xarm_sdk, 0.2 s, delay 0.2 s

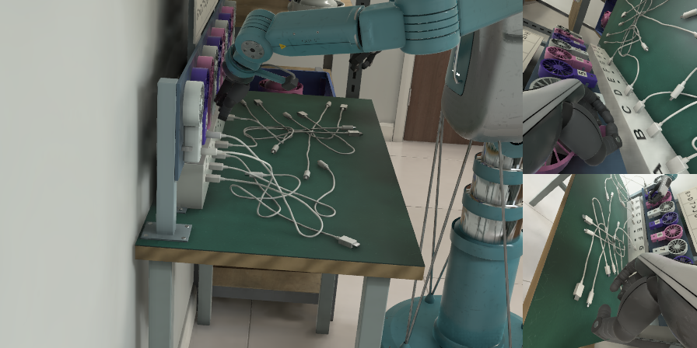R 328 -325 100, 34 -20 -92, 51 86 0, 15, tips 18 26 106, 17 68 108, 7 43 74. L 616 279 141, 37 5 -93, -14 99 0, 0, tips 18 -38 106, 19 -54 107, 7 -43 72. Base. Camera 453 1626 605, 5 -92 -39, -99 -8 6
right.set_servo_cartesian([327.8, -325.3, 100.4, -180.0, 23.5, 149.7])
right.set_gripper_position(131)
right.move_thumb(17.6, 25.8, 106.5)
right.move_index(17.1, 67.9, 107.7)
right.move_middle(6.6, 43.2, 74.2)
left.set_servo_cartesian([615.7, 278.7, 140.5, -179.8, 22.1, -172.2])
left.set_gripper_position(0)
left.move_thumb(17.5, -38.3, 106.2)
left.move_index(18.9, -53.8, 107.3)
left.move_middle(6.7, -43.4, 71.9)
base.move(0.0, 0.0, 0.0)

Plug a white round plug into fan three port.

right.set_servo_cartesian([327.7, -325.2, 100.5, -180.0, 23.6, 149.7])
right.set_gripper_position(134)
right.move_thumb(17.9, 25.3, 106.2)
right.move_index(17.1, 67.9, 107.6)
right.move_middle(6.6, 43.2, 74.3)
left.set_servo_cartesian([579.3, 266.6, 128.9, -180.3, 25.0, -171.3])
left.set_gripper_position(101)
left.move_thumb(17.5, -28.8, 105.9)
left.move_index(17.9, -65.8, 107.3)
left.move_middle(5.7, -43.4, 73.7)
